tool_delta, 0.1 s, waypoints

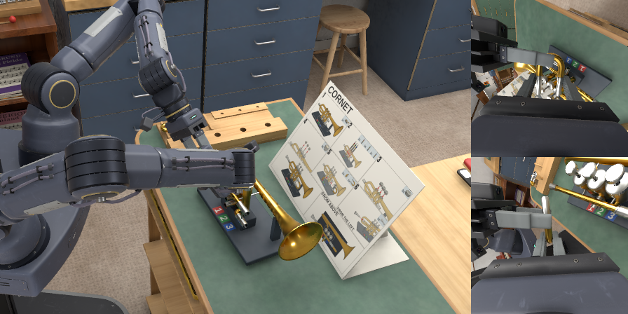R -22 936 1015, -37 67 64, 65 68 -34, 12. L -3 928 1051, 54 71 -45, -42 69 59, 55. Base. Camera 1130, 5 65 75, 100 -7 0

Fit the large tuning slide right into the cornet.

R500501500500500500489 L500500499500500500516 B500500500
